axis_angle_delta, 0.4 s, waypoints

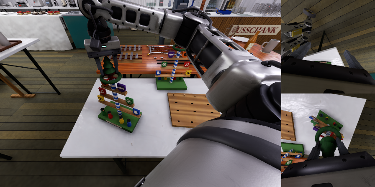R 480 -176 352, 0 0 -100, 31 95 0, 49. L 301 356 254, 7 -25 -97, 97 26 0, 110. Base. Head -38 45. Camera 104 -50 591, 56 -43 -71, -61 -79 0

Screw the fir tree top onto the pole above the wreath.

right position: 0.0 0.0 -0.5; rotation: 0.35 -0.94 -0.03 0.1; gripper: 4.0
left position: 0.0 0.0 0.0
base: 0.0 0.0 0.0
